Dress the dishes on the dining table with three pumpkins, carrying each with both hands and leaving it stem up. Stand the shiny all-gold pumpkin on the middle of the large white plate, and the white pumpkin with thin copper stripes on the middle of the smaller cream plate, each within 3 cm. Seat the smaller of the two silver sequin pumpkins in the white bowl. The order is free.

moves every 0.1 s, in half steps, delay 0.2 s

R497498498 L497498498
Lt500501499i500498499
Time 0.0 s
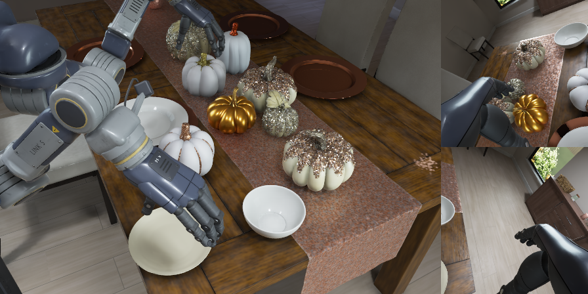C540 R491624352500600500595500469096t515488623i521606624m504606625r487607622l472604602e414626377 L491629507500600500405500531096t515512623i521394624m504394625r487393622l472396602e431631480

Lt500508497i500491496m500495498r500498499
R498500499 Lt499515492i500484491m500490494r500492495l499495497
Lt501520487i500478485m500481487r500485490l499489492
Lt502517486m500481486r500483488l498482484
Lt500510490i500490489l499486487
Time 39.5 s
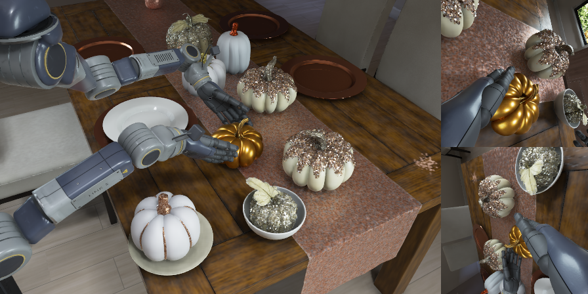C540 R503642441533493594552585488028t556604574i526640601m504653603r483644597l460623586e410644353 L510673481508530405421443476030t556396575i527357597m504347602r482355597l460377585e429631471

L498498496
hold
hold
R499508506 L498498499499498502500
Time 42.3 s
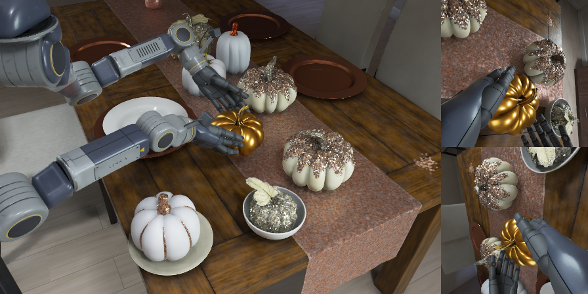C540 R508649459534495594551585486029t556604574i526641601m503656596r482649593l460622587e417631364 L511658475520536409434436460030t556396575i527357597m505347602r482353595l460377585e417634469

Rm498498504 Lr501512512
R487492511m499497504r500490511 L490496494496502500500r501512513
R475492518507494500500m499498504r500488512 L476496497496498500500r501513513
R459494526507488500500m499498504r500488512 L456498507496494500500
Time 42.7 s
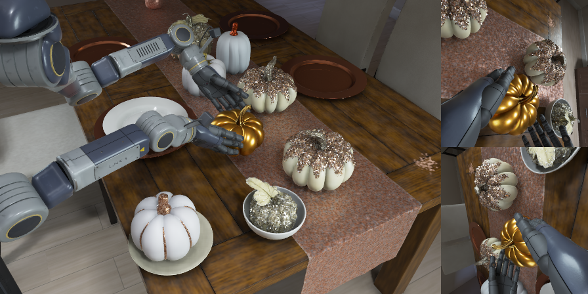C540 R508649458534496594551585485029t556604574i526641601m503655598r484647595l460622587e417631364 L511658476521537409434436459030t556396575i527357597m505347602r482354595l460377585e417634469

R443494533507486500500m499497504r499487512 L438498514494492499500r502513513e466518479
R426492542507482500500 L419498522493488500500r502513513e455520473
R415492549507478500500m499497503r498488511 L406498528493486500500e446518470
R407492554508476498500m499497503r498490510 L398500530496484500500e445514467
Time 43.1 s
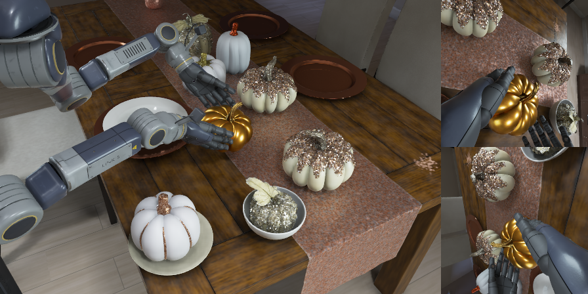C540 R499649463528496596551585488028t556604574i526641601m504654601r484644597l460622587e414633364 L500658480528537411438437454030t556396575i527357597m505347602r482354596l460377585e410636466

R406494556508474498500m499498502 L397500532496484500500r502514513e448510466
R405494557509474501500m499498503r498490510 L396500533494484499500r502514514e453506470
R403494556509474501500m499499502 L396500533494484499500e458504473
R402494558509474501500m499498503r497489510 L399498533494484499500r502514514e455494478
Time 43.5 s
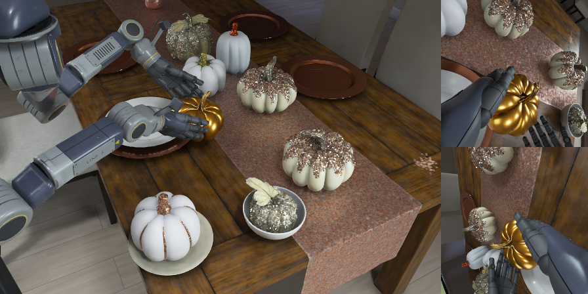C540 R481649473513496599553585496028t556604574i526641601m504653602r484644598l460622587e409635364 L479658490542537417446437444030t556396575i527357597m505347602r482354596l460377585e397640459

R402494558509474501500r497490509 L399500533494484499500e449482484
R406496556508476502500 L404504531494484499500
R411500552508476502500m500498503r497490510 L411508528494484499500
R423510547508478502500 L424516522492488498500r502515514
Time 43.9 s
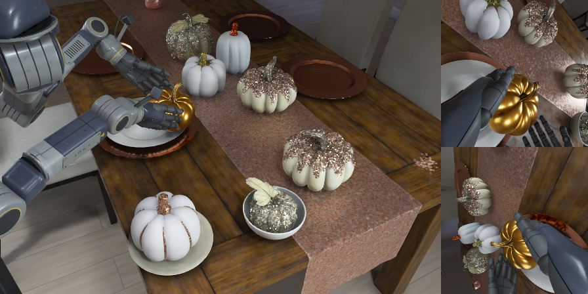C540 R462650483497496600553585505028t556604574i526641601m504653602r483644599l460622587e405635366 L457658501554537425455437436030t556396575i527357597m505347602r482354596l460377585e386638453

R434520540508482502500m500498502 L439526517494492499500
R453530528508488502500r497491509 L463536508495496497500
R469536516508492502500m500497503 L486544496495500497500r502516514
R481528508m500498501 L500538488
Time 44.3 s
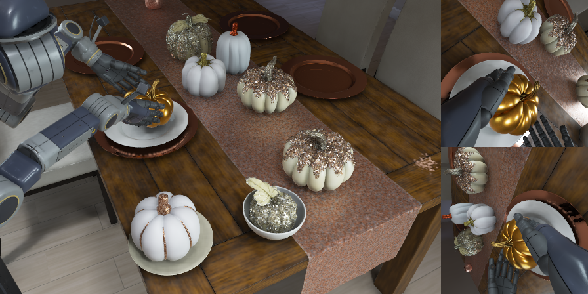C540 R448654492485497599552585511028t556604574i526641601m504653602r483644599l460622587e404632369 L441662508563537432463437432030t556396575i527357597m505347602r482354597l460377585e380637450

R486514503r497492507 L505522487
R486502503m498499500 L505510487r503516515
Rm496499500r499493506 Lr502516515
Rm495499499r499494506
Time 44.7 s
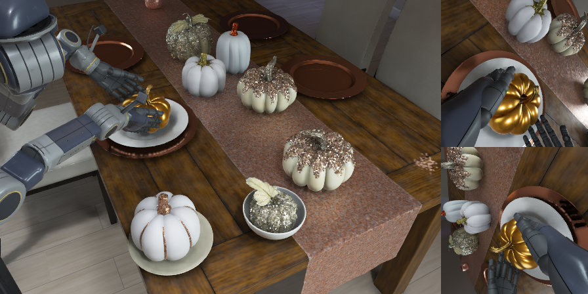C540 R447661493484497599552584512028t556604574i526641600m507652604r481643600l460622587e405630370 L440669509564537433464437431030t556396575i527357597m505347602r482355597l460377585e381638449

Rm495500499r500494506
Rm494500498
R488494497m494501497r500495505 L507502492
R489494491m493502496r501496505l500501499 L504502498
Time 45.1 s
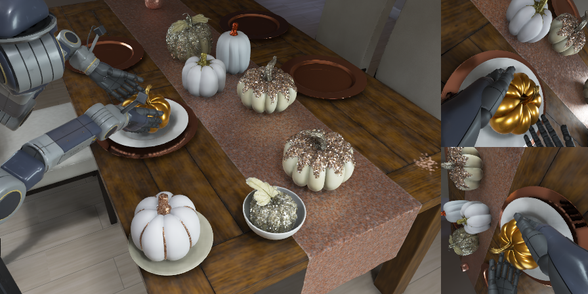C540 R447661493484497599553584511028t556604574i526641600m507652604r481643600l460622586e405629370 L439669509564538433464437431030t556396575i527357597m505347602r483355598l460377585e381638449

R493496484m493503494r501496504 L501500505
R496496479m493503493r502496504l500501498 L497500512
R500494477m494504492r502496504l499502497 L495498513r501508507
R502490478m498504493r502498502 L494492515r500504503
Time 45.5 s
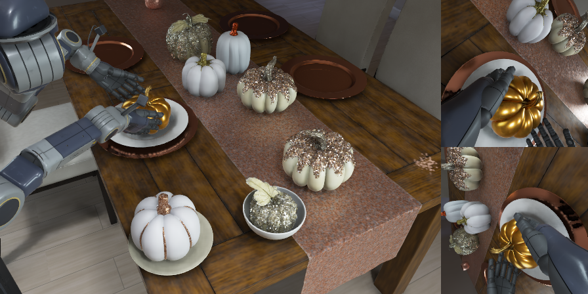C540 R447661490483496598552584513028t556604574i526641600m504653602r481642601l460623586e404632368 L439669511563536431463436432030t556396575i527357597m505347602r484364606l460377585e381637451

R505476475m503499502r501501499l499502498 L494476515r499496497
R508458472m504499503r500505495 L495458513r499488489
R512436465m504497505r500505495l500501498 L492438514r499487488
R516422458m502498503r500503496 L492420514r499492492
